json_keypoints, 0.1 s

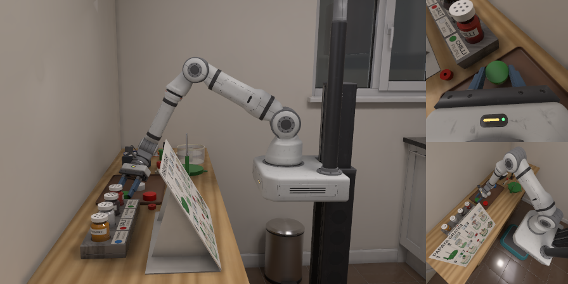R 681 73 37, 34 67 -66, 88 -47 -1, 51. Base. Camera 389 1484 513, -3 -98 -19, -100 3 1
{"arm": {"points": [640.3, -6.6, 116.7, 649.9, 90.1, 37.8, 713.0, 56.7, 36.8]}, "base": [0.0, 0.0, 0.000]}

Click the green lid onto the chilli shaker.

{"arm": {"points": [639.4, -1.1, 158.6, 653.2, 93.5, 79.9, 707.8, 64.7, 79.0]}, "base": [-0.2, 0.0, 0.000]}
